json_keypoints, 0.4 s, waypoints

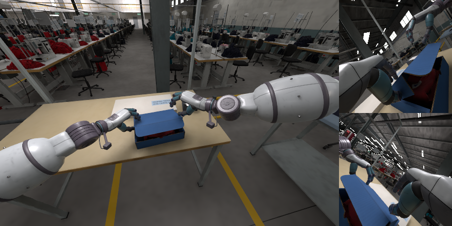R 685 -151 212, 49 39 -78, 59 50 63, 40, tips 21 28 153, 30 88 155, 6 88 154. L 714 85 123, 42 -39 -82, -61 54 -58, 40, tips 21 -28 153, 30 -88 155, 6 -88 154. Base. Camera 221 -17 575, 76 -15 -63, -20 -98 0
{"right": {"points": [625.2, -198.6, 304.7, 666.8, -166.6, 192.7, 702.3, -136.4, 230.6], "thumb": [21.3, 27.6, 153.2], "index": [29.8, 88.1, 154.9], "middle": [5.8, 88.1, 154.4]}, "left": {"points": [662.9, 132.5, 221.3, 695.3, 101.7, 106.0, 732.1, 69.2, 140.6], "thumb": [21.4, -27.8, 153.2], "index": [29.9, -87.9, 154.8], "middle": [6.0, -88.4, 154.4]}, "base": [0.0, 0.0, 0.000]}

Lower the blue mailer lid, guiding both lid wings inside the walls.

{"right": {"points": [594.5, -141.0, 297.4, 641.3, -110.9, 186.9, 677.9, -83.8, 226.2], "thumb": [21.1, 27.7, 153.3], "index": [29.8, 88.2, 154.9]}, "left": {"points": [663.5, 132.7, 220.9, 695.9, 101.8, 105.6, 732.5, 69.4, 140.1], "thumb": [21.2, -27.6, 153.2], "index": [29.2, -87.8, 154.7], "middle": [6.0, -88.8, 154.3]}, "base": [0.1, 0.1, 0.000]}
